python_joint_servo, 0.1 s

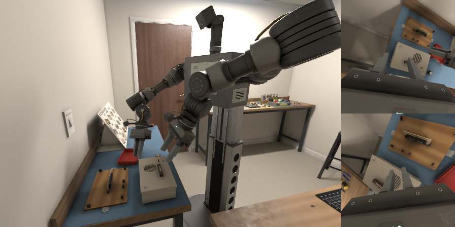R joints 57 17 -68 98 -68 -42 -51, 544 0 135, 38 39 -84, 34 -90 -26, 20. L joints 106 43 -124 128 -43 -27 -27, 508 215 234, 44 -26 -86, -23 -96 17, 52. Torso joints 887. Base. Camera 762 637 518, -52 -81 -27, -84 54 0
right.servo_j([0.988, 0.292, -1.190, 1.703, -1.179, -0.742, -0.896])
right.gripper.move(0.020)
left.servo_j([1.850, 0.759, -2.159, 2.230, -0.754, -0.469, -0.471])
left.gripper.move(0.052)
torso.move(0.887)
base.move(0.000, 0.000, 0.000)

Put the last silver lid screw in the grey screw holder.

right.servo_j([1.027, 0.165, -1.262, 1.567, -1.075, -0.728, -1.153])
